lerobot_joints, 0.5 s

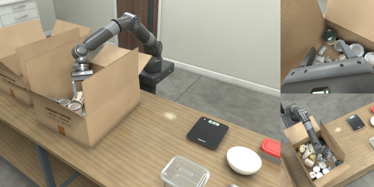R joints 84 44 -11 61 44 56 -67, 152 -807 238, 46 -41 -79, -67 -74 -1, 82. Camera 981 -1511 920, -48 69 -54, 82 57 1
{"j1.pos": 84.3, "j2.pos": 44.1, "j3.pos": -11.1, "j4.pos": 60.7, "j5.pos": 43.8, "j6.pos": 56.4, "j7.pos": -66.9, "grip.pos": 74}

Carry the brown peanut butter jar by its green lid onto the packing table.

{"j1.pos": 83.8, "j2.pos": 48.3, "j3.pos": -10.0, "j4.pos": 60.1, "j5.pos": 44.8, "j6.pos": 52.3, "j7.pos": -67.8, "grip.pos": 74}
